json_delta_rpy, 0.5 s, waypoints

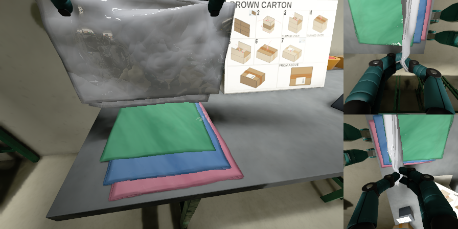R 398 -89 245, 1 0 -100, 100 -4 1, 0, tips 0 -10 144, 12 3 145, -12 2 146. L 406 90 245, 0 0 -100, -100 3 0, 0, tips 0 13 144, 12 0 145, -12 0 146. Base. Head -7 40. Camera 193 -9 234, 76 -9 -65, -12 -99 0

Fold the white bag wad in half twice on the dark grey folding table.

{"right": {"position": {"x": -0.7, "y": -1.6, "z": 0.2}, "rotation": {"roll": 0.0, "pitch": -0.1, "yaw": 0.1}, "thumb": {"thumb_x": 0.0, "thumb_y": 21.5, "thumb_z": -12.0}, "index": {"index_x": 0.0, "index_y": -17.7, "index_z": -9.7}, "middle": {"middle_x": 0.0, "middle_y": -18.1, "middle_z": -9.9}}, "left": {"position": {"x": -1.2, "y": -1.0, "z": 1.1}, "rotation": {"roll": 0.1, "pitch": -0.2, "yaw": -0.1}, "thumb": {"thumb_x": 0.0, "thumb_y": -22.5, "thumb_z": -11.6}, "index": {"index_x": 0.0, "index_y": 15.7, "index_z": -9.1}, "middle": {"middle_x": 0.0, "middle_y": 19.6, "middle_z": -11.1}}, "base": {"forward": -6.2, "left": -39.7, "turn_left": 0.0}, "head": {"pan": 0.1, "tilt": -0.1}}
